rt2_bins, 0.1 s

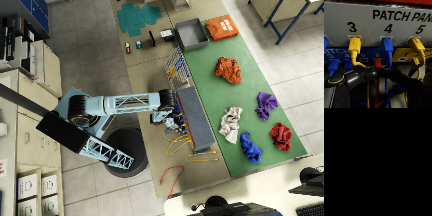R 457 -474 41, 47 -65 -60, -79 -61 4, 2, tips 0 -13 155, 30 117 164, 0 12 159, -30 107 171. Camera -26 -639 1659, 30 22 -93, 48 -88 -5

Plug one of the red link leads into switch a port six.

0 126 130 128 128 128 128 255 128 125 128 128 131 125 128 132 129 128 128 128
